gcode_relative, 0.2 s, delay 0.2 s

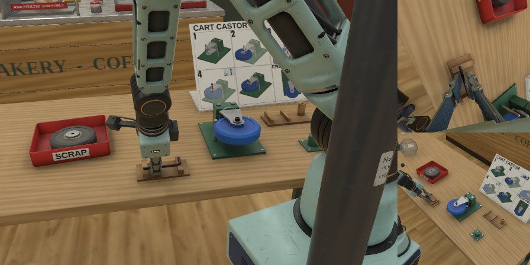R 441 178 35, 49 -12 -86, 84 -20 50, 16. Base. Camera -267 366 509, 81 -35 -47, -40 -92 -1

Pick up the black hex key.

G91 G1 X-0.4 Y-0.6 Z-0.3
